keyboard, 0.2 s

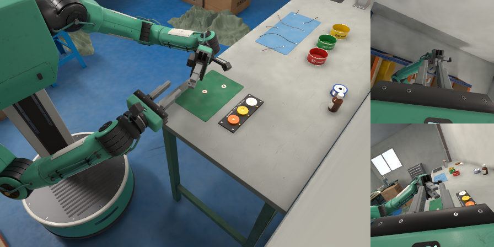R -53 532 557, 67 -9 74, 73 24 -64, 30. L 8 589 649, -29 1 -96, 20 -98 -7, 19. Camera 1579, -2 78 63, 100 3 0

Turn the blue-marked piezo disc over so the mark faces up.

R> d11 f5 w18 i2 q1 l1 L> a4 r12 s13 k6 q2 j6 x2
